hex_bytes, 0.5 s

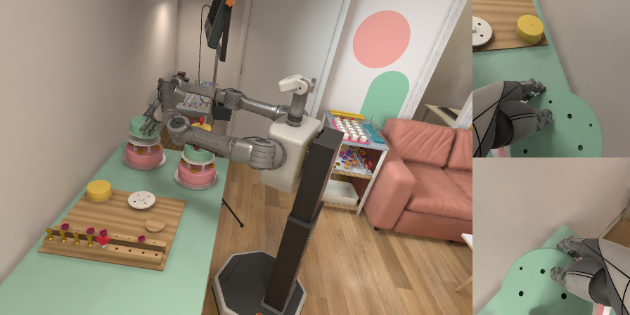R -380 745 1623, -30 55 -78, -46 63 62, 45, tips 26 88 116, 35 144 115, 7 155 121, -23 146 116. L -377 745 1606, -55 56 63, 23 -62 75, 45, tips 26 -88 116, 35 -144 115, 6 -155 121, -23 -146 116. Base. Camera 1027, 7 50 86, 99 -15 0

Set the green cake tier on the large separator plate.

7E386B87B80B7B583DB558008008008008008007F47FB8068008008007CB77D84280F7DF7B7B5A8008008008057F07FE800800800800800800800800800
